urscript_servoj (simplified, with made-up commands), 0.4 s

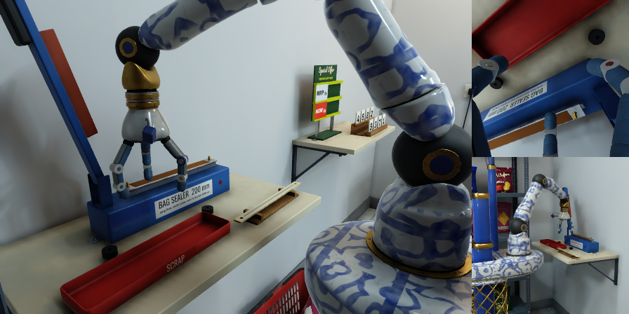R joints -21 27 8 90 -3 63 0, 495 224 971, -1 1 -100, 87 49 0, 100, tips 0 -62 147, 48 28 146, -48 28 146. Torso joints 491. Base. Camera -2 558 1194, 61 -74 -29, -77 -64 -1
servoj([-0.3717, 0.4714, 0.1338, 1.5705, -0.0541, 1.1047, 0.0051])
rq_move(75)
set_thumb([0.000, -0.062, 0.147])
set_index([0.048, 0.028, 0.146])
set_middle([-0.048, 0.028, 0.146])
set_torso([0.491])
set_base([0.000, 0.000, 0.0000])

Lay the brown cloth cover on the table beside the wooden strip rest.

servoj([-0.3338, 0.4870, 0.1038, 1.5419, -0.0388, 1.1165, 0.0315])
rq_move(132)
set_thumb([0.000, -0.049, 0.147])
set_index([0.033, 0.019, 0.138])
set_middle([-0.032, 0.019, 0.138])
